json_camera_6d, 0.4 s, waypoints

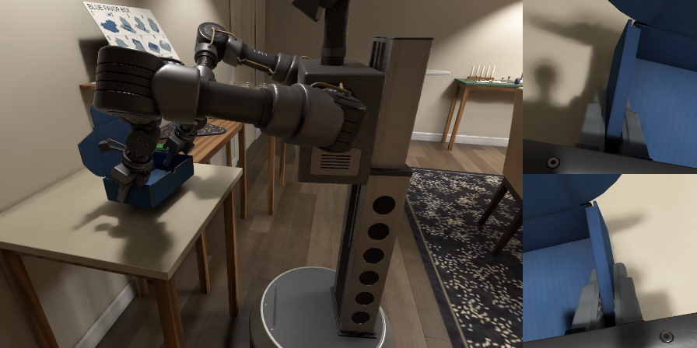R -319 -43 1043, -55 67 50, 30 -40 87, 9. L -387 61 855, -46 73 51, 30 -41 86, 9. Base. Camera 1242, 1 -90 -43
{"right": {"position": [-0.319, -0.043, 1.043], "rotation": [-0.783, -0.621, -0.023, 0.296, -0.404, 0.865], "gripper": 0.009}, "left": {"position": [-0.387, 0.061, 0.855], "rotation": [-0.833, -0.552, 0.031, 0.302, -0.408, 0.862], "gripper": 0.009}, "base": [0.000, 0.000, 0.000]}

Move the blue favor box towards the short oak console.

{"right": {"position": [-0.318, -0.042, 1.042], "rotation": [-0.788, -0.615, -0.018, 0.292, -0.401, 0.868], "gripper": 0.001}, "left": {"position": [-0.387, 0.062, 0.855], "rotation": [-0.829, -0.558, 0.024, 0.301, -0.409, 0.862], "gripper": 0.000}, "base": [0.004, 0.000, 0.072]}
